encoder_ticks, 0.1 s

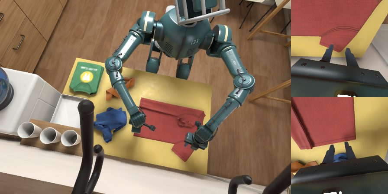R joints 92 24 -94 63 -85 90 -51, 577 -162 831, -5 0 -100, 100 0 -5, 33. L joints 107 18 -125 61 110 -61 25, 645 160 838, 26 0 -97, 21 98 5, 39. Torso joints 261. Base. Camera 735 -144 1796, -33 0 -94, -17 98 6
3100,2317,977,2763,1082,3078,1466,33,3266,2251,627,2743,3302,1349,2331,39,261,0,0,2048

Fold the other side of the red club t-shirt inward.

3096,2297,978,2715,1078,3070,1437,33,3247,2240,644,2726,3246,1358,2440,39,261,0,0,2048
